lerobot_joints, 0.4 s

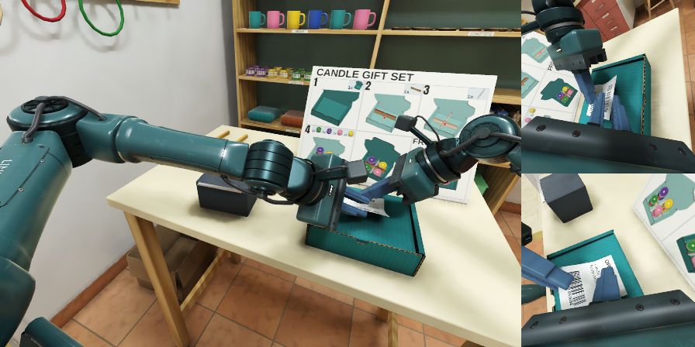R joints 99 27 -98 79 -58 53 -40, 557 6 71, 10 65 -75, 99 -14 2, 0. L joints 100 44 -101 122 -127 37 -5, 489 16 89, 57 -63 -54, -70 -2 -71, 12. Torso joints 240. Base. Head 25 32. Camera 110 37 370, 77 35 -53, 42 -91 0
{"right_j1.pos": 98.5, "right_j2.pos": 26.9, "right_j3.pos": -97.6, "right_j4.pos": 78.8, "right_j5.pos": -57.5, "right_j6.pos": 53.0, "right_j7.pos": -39.8, "right_grip.pos": 0, "left_j1.pos": 100.5, "left_j2.pos": 44.2, "left_j3.pos": -100.8, "left_j4.pos": 121.6, "left_j5.pos": -127.5, "left_j6.pos": 36.9, "left_j7.pos": -5.3, "left_grip.pos": 11, "t1.pos": 240.0, "forward.pos": 0.0, "left.pos": 0.0, "turn_left.pos": 0.0, "pan.pos": 24.6, "tilt.pos": 32.2}

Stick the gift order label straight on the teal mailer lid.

{"right_j1.pos": 98.3, "right_j2.pos": 26.5, "right_j3.pos": -98.0, "right_j4.pos": 78.4, "right_j5.pos": -57.6, "right_j6.pos": 53.2, "right_j7.pos": -39.8, "right_grip.pos": 0, "left_j1.pos": 104.9, "left_j2.pos": 52.6, "left_j3.pos": -99.1, "left_j4.pos": 130.3, "left_j5.pos": -121.2, "left_j6.pos": 39.6, "left_j7.pos": -7.5, "left_grip.pos": 48, "t1.pos": 239.5, "forward.pos": 0.0, "left.pos": 0.3, "turn_left.pos": 0.0, "pan.pos": 24.6, "tilt.pos": 32.2}
